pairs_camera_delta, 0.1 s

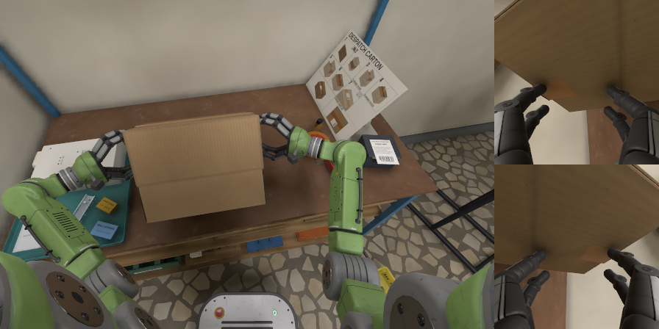R 45 -92 709, -90 -26 34, -2 -76 -65, 93, tips 18 -54 146, 18 55 146, -18 52 147, -18 -53 147. L -335 -41 671, 72 -47 50, 4 76 65, 91, tips 19 53 146, 18 -54 147, -18 -53 146, -18 53 147. Base. Head 0 55. Camera 741, 0 -57 -82

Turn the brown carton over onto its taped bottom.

R: position x=-10 y=+8 z=+11 rotation rx=-11.5 ry=+2.8 rz=-2.3 grip=-15 thumb thumb_x=+1 thumb_y=+3 thumb_z=+1 index index_x=+0 index_y=-9 index_z=+2 middle middle_x=+0 middle_y=+0 middle_z=+0 ring ring_x=+0 ring_y=+0 ring_z=+0 | L: position x=+7 y=+5 z=+12 rotation rx=-12.5 ry=+1.1 rz=-1.1 grip=-2 thumb thumb_x=+1 thumb_y=-2 thumb_z=+1 index index_x=+0 index_y=+0 index_z=+1 middle middle_x=+0 middle_y=+0 middle_z=+0 ring ring_x=+0 ring_y=+0 ring_z=+0 | base forward=+0 left=+0 turn_left=+0.0
